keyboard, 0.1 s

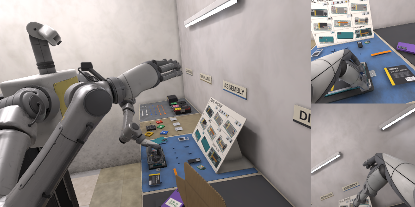R -5 76 555, 36 24 90, 88 -41 -24, 104, tips 9 -10 133, 25 112 135, 7 113 135, -11 113 131. L -75 608 889, 4 89 -45, -98 -5 -19, 5, tips 17 -36 123, 18 -66 124, 7 -48 77, -11 -44 71. Base. Camera 628, -4 28 96, 99 13 0

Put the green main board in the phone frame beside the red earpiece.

L> r3
